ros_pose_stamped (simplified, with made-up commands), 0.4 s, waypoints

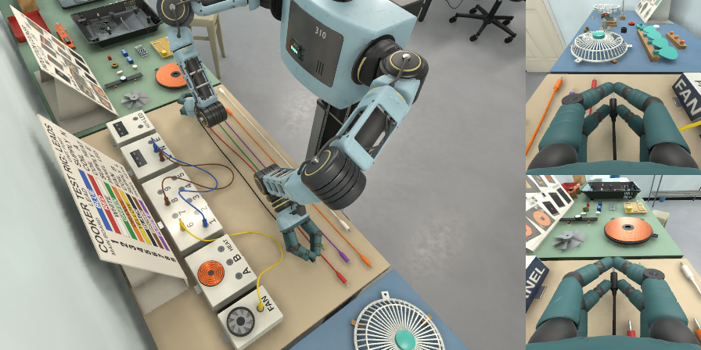R 327 -358 65, 1 -90 -43, -100 -1 0, 0, tips 19 -7 131, 19 6 131, -19 13 132, -19 -10 131. L 316 338 67, 0 91 -42, 100 1 0, 0, tips 19 6 131, 19 -6 131, -19 -11 132, -19 12 131. Base. Camera 663 572 912, -36 -48 -80, -83 55 4
right_pose: {position: {x: 0.3272, y: -0.3579, z: 0.0653}, orientation: {x: 0.599, y: -0.596, z: 0.381, w: 0.376}}
right_gripper: {position: 0.0000}
right_thumb: {thumb_x: 0.0186, thumb_y: -0.0067, thumb_z: 0.1307}
right_index: {index_x: 0.0186, index_y: 0.0056, index_z: 0.1306}
right_middle: {middle_x: -0.0186, middle_y: 0.0126, middle_z: 0.1319}
right_ring: {ring_x: -0.0186, ring_y: -0.0105, ring_z: 0.1312}
left_pose: {position: {x: 0.3164, y: 0.3378, z: 0.0668}, orientation: {x: -0.594, y: -0.598, z: -0.380, w: 0.381}}
left_gripper: {position: 0.0000}
left_thumb: {thumb_x: 0.0186, thumb_y: 0.0063, thumb_z: 0.1308}
left_index: {index_x: 0.0186, index_y: -0.0060, index_z: 0.1307}
left_middle: {middle_x: -0.0186, middle_y: -0.0113, middle_z: 0.1316}
left_ring: {ring_x: -0.0186, ring_y: 0.0118, ring_z: 0.1315}
base: {forward: 0.0000, left: 0.0000, turn_left: 0.000}

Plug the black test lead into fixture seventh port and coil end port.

right_pose: {position: {x: 0.2467, y: -0.3535, z: 0.1024}, orientation: {x: 0.598, y: -0.596, z: 0.381, w: 0.377}}
right_thumb: {thumb_x: 0.0186, thumb_y: -0.0033, thumb_z: 0.1288}
right_index: {index_x: 0.0186, index_y: -0.0011, index_z: 0.1280}
right_middle: {middle_x: -0.0186, middle_y: 0.0033, middle_z: 0.1286}
right_ring: {ring_x: -0.0186, ring_y: -0.0027, ring_z: 0.1278}
left_pose: {position: {x: 0.2339, y: 0.3314, z: 0.1014}, orientation: {x: -0.594, y: -0.598, z: -0.380, w: 0.382}}
left_thumb: {thumb_x: 0.0186, thumb_y: 0.0026, thumb_z: 0.1294}
left_index: {index_x: 0.0186, index_y: 0.0002, index_z: 0.1278}
left_middle: {middle_x: -0.0186, middle_y: -0.0022, middle_z: 0.1283}
left_ring: {ring_x: -0.0186, ring_y: 0.0026, ring_z: 0.1282}
base: {forward: -0.0001, left: -0.0001, turn_left: 0.000}
